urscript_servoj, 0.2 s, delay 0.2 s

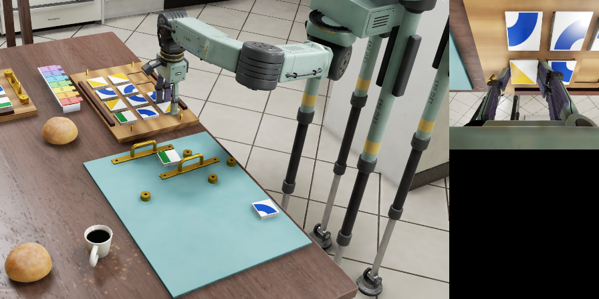R joints -25 106 93 122 77 79 -92, 557 -244 36, 0 0 -100, -6 -100 0, 53. Torso joints 574. Base. Camera 1369 1023 986, -51 -63 -59, -82 57 11
servoj([-0.4292, 1.8550, 1.6186, 2.1211, 1.3518, 1.3856, -1.6073])
rq_move(142)
set_torso([0.574])
set_base([0.000, 0.000, 0.0000])

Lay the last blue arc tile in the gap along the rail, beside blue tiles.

servoj([-0.4918, 1.8874, 1.5514, 2.1405, 1.2939, 1.4188, -1.5733])
